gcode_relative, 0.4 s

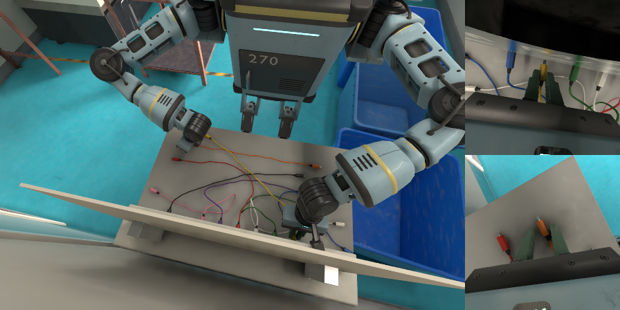R 309 -316 15, -12 -46 -88, -97 26 0, 29. L 581 135 80, 31 0 -95, 0 -100 0, 13. Base. Camera 675 -15 765, -42 -12 -90, -21 98 -3

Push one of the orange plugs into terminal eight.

T1 G91 G1 X0.1 Y-0.1 Z-0.4 A0.0 B0.0 C0.0 S0.2
T2 G91 G1 X13.6 Y-0.2 Z0.7 A0.0 B0.0 C0.0 S0.0
M100 (base) -0.3 0.0 0.0
